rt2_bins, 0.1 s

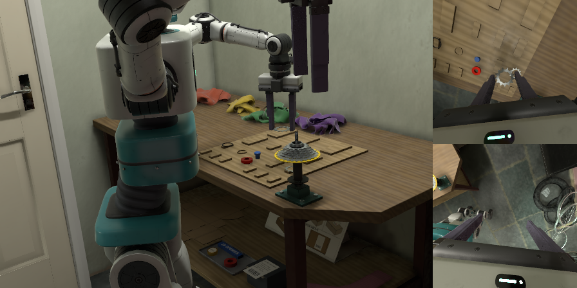R 333 -425 460, 0 0 -100, 0 -100 0, 128. L 409 320 144, 0 1 -100, 88 -48 -1, 56. Base. Camera 136 -1299 650, 4 95 -32, 99 -6 -8

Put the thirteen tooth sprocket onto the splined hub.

0 128 128 128 128 128 128 0 128 110 136 128 128 128 162 128 128 128
